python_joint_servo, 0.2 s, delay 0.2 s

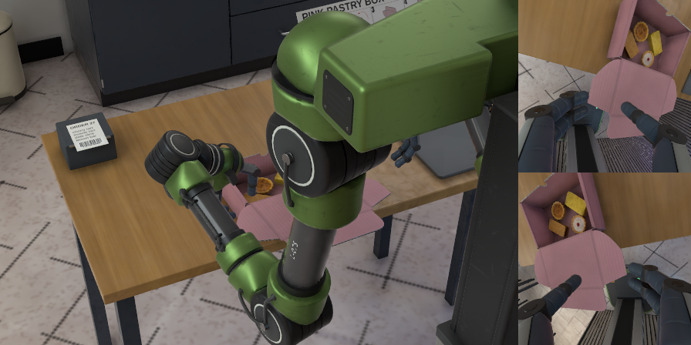R joints 13 5 110 63 -101 108, 504 -162 975, 14 34 -93, -16 -92 -36, 66, tips 0 -42 145, 12 41 147, -12 41 147. L joints 13 5 110 63 -101 108, 504 169 973, 13 -35 -93, 17 -92 37, 45, tips 0 32 145, 12 -30 146, -12 -30 146. Torso joints 676. Base. Camera -632 652 2009, 71 -33 -62, -43 -90 -1
right.servo_j([0.221, 0.079, 1.922, 1.104, -1.758, 1.884])
right.gripper.move(0.066)
right.move_thumb(0.000, -0.042, 0.145)
right.move_index(0.012, 0.041, 0.147)
right.move_middle(-0.012, 0.041, 0.147)
left.servo_j([0.220, 0.080, 1.918, 1.103, -1.756, 1.888])
left.gripper.move(0.045)
left.move_thumb(0.000, 0.032, 0.145)
left.move_index(0.012, -0.030, 0.146)
left.move_middle(-0.012, -0.030, 0.146)
torso.move(0.676)
base.move(0.000, 0.000, 0.000)

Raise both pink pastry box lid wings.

right.servo_j([0.219, 0.077, 1.927, 1.105, -1.759, 1.890])
left.servo_j([0.224, 0.076, 1.925, 1.106, -1.761, 1.888])
base.move(0.001, -0.001, 0.000)
